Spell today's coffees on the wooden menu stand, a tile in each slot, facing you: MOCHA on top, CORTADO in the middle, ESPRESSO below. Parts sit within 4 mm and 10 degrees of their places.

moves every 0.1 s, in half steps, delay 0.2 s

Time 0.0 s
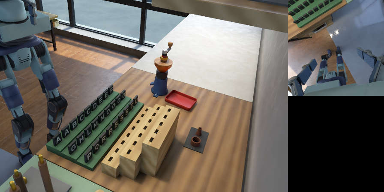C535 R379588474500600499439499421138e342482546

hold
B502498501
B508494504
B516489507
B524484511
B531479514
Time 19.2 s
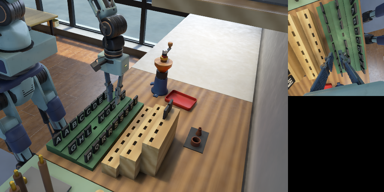C535 R471638438501600499409501542022e423499470

R416542530
R443542521
R470534512
R488524505
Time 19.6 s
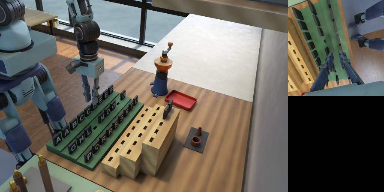C535 R450647446500600500409501542022e421498468

R497512501
R501504498
hold
hold
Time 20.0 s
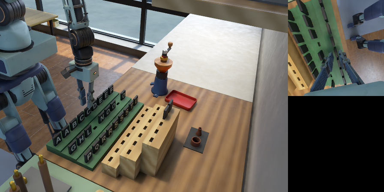C535 R448652447500600500409500543022e423500467

hold
R501514503
R501526503
R502534501
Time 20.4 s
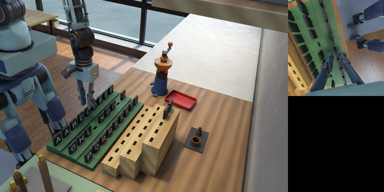C535 R448653447500600500410500543022e424500466

R500534500
R500526500
R500514500500500500478
R500506500
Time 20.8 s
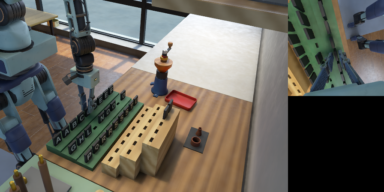C535 R448660447500600500409500543022e429505463

R500504500
hold
hold
hold
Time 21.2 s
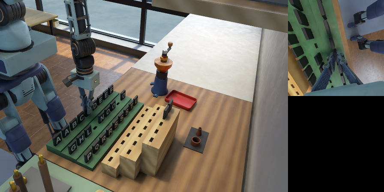C535 R448660447500600500409500543008e430506462

hold
R500494500
R500484500
R500472500
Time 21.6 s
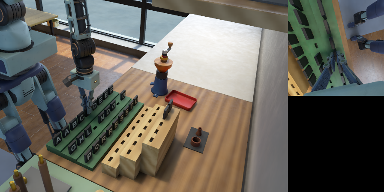C535 R448659447500600500409500543008e429506462

R500460500500496500500
R510454494500482500500
R525452486500462500500
R551452474500432500500
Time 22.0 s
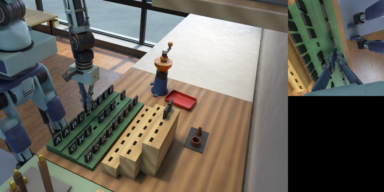C535 R449652447500600500407500537008e424500466

R571454466500408500500
R585452455500396500500
R591452451500394500500
R594452451501394498500
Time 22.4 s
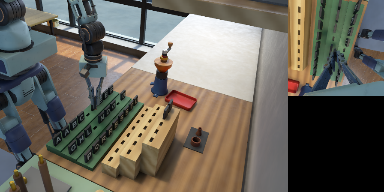C535 R465640438500600499406499466008e420498463

R594454451501392498500
R594454451501392498500
R596452450501392498500
R595452449501392498500
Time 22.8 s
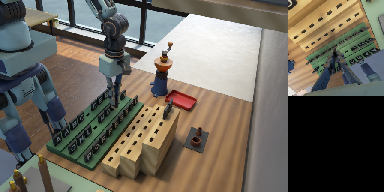C535 R483631428500600500451500413008e422503453

R594452451501394498500
R596454451499392497500
R596458451499392497500
R590468453501394498500
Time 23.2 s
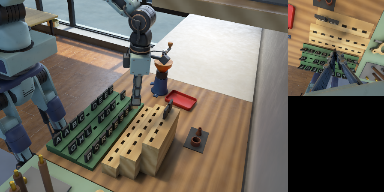C535 R506619416499600500539500408008e428513442

R579480459502400496500
R557494470500420496500
R536504482499448497500
R519506494498472499500
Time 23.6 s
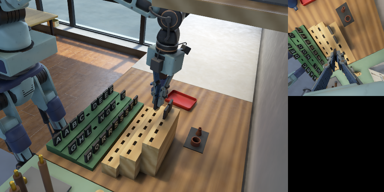C535 R519615408500600501585501447008e438530435

R509506500
R502502501
hold
hold
